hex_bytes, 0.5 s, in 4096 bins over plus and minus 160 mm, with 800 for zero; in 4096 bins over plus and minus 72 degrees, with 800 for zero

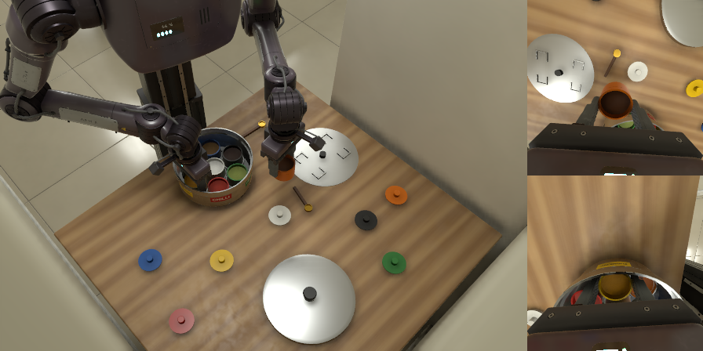R -182 1114 713, 0 100 1, -69 -1 73, 55. L 45 1024 709, 0 100 0, -62 0 -79, 55. Base. Camera 2016, 0 84 55, 100 0 0

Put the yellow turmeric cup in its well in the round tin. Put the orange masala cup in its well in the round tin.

7FA8078308008008005CC800800800800800800962800800800
